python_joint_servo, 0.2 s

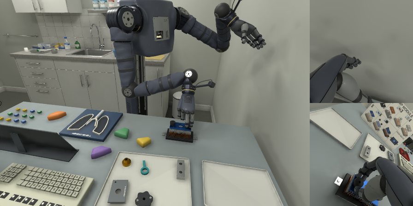R joints 4 3 -31 109 -34 -107 79, 428 -152 84, 0 1 -100, 51 -86 -1, 19, tips 15 29 124, 24 64 125, 6 62 125, -10 43 56, -22 42 51. L joints 51 38 -36 134 24 -113 126, 531 183 420, 60 -45 -66, -50 -86 13, 96, tips 15 12 123, 21 -106 124, 4 -106 125, -13 -107 122, -28 -104 102. Torso joints 855. Base. Camera 758 -741 535, -60 65 -46, 73 68 0
right.servo_j([0.070, 0.046, -0.540, 1.902, -0.591, -1.875, 1.373])
right.gripper.move(0.019)
right.move_thumb(0.015, 0.029, 0.124)
right.move_index(0.024, 0.064, 0.125)
right.move_middle(0.006, 0.062, 0.125)
right.move_ring(-0.010, 0.043, 0.056)
right.move_little(-0.022, 0.042, 0.051)
left.servo_j([0.888, 0.661, -0.633, 2.335, 0.423, -1.972, 2.191])
left.gripper.move(0.096)
left.move_thumb(0.015, 0.012, 0.123)
left.move_index(0.021, -0.106, 0.124)
left.move_middle(0.004, -0.106, 0.125)
left.move_ring(-0.013, -0.107, 0.122)
left.move_little(-0.028, -0.104, 0.102)
torso.move(0.855)
base.move(0.000, 0.000, 0.000)

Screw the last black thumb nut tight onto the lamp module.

right.servo_j([0.111, -0.022, -0.515, 1.822, -0.653, -1.979, 1.512])
right.gripper.move(0.020)
right.move_thumb(0.015, 0.028, 0.124)
right.move_index(0.024, 0.066, 0.125)
right.move_middle(0.006, 0.064, 0.125)
right.move_little(-0.021, 0.042, 0.051)
left.servo_j([0.888, 0.659, -0.636, 2.336, 0.421, -1.972, 2.192])
